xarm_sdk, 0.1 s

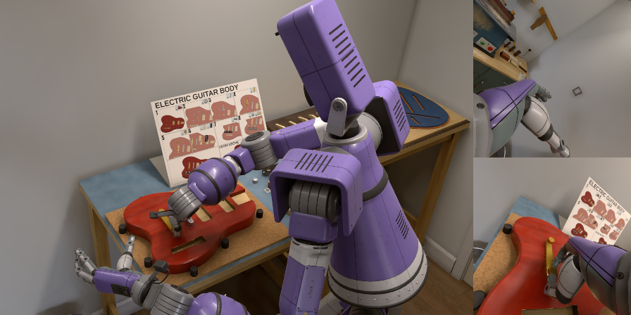R 471 90 65, 1 0 -100, 61 -79 1, 5, tips 17 33 106, 18 60 108, 6 45 64, -10 42 56. L 430 432 309, 72 -70 0, -69 -71 12, 96, tips 15 12 123, 21 -106 124, 4 -106 125, -13 -107 122. Base. Camera -185 1080 1181, 35 -74 -58, -89 -46 5
right.set_servo_cartesian([470.6, 90.2, 64.8, 179.6, -0.6, 37.9])
right.set_gripper_position(45)
right.move_thumb(17.4, 32.5, 106.0)
right.move_index(18.0, 60.4, 108.0)
right.move_middle(6.5, 44.7, 63.6)
right.move_ring(-10.0, 42.3, 55.8)
left.set_servo_cartesian([430.4, 431.8, 309.0, 87.8, -83.0, 48.1])
left.set_gripper_position(850)
left.move_thumb(15.0, 12.0, 123.1)
left.move_index(21.1, -105.6, 124.2)
left.move_middle(4.0, -106.2, 125.3)
left.move_ring(-12.5, -106.9, 121.5)
base.move(0.0, 0.0, 0.0)

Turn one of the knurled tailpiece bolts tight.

right.set_servo_cartesian([472.7, 90.3, 65.8, 179.7, -0.1, 38.9])
right.set_gripper_position(17)
right.move_thumb(17.4, 33.5, 106.0)
right.move_index(18.0, 59.4, 108.0)
right.move_middle(6.5, 44.7, 63.5)
right.move_ring(-9.9, 42.0, 56.5)
left.set_servo_cartesian([430.5, 431.8, 309.0, 87.7, -82.9, 48.3])
base.move(-0.1, -0.2, 0.0)
